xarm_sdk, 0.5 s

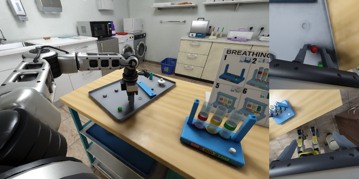R 360 -181 336, 0 0 -100, 1 -100 0, 110. L 414 408 23, 0 0 -100, -54 -84 0, 42. Base. Head 46 32. Camera 103 64 379, 60 61 -53, 71 -70 0
right.set_servo_cartesian([359.9, -181.2, 336.5, 179.9, 0.0, 0.4])
right.set_gripper_position(850)
left.set_servo_cartesian([414.1, 408.3, 22.7, 180.0, 0.1, -32.9])
left.set_gripper_position(324)
base.move(0.0, 0.0, 0.0)
head.move(45.5, 31.7)

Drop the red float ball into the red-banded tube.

right.set_servo_cartesian([360.0, -181.3, 336.2, 179.9, 0.0, 0.4])
left.set_gripper_position(69)
